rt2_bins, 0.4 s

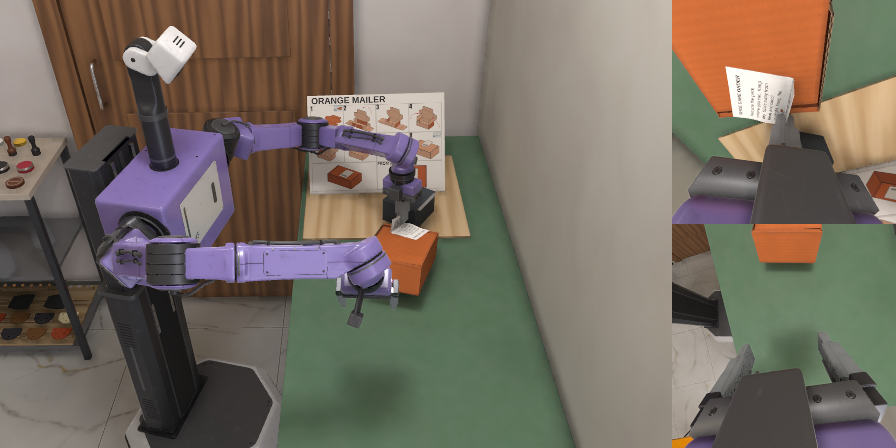R 576 -197 1041, -7 45 -89, 98 17 1, 92. L 559 287 901, 4 -2 -100, -94 33 -4, 1. Base. Camera 805 -1180 2000, -23 76 -60, 96 26 -3

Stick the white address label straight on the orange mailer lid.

0 128 128 128 128 128 128 6 127 138 124 128 128 128 255 128 128 128
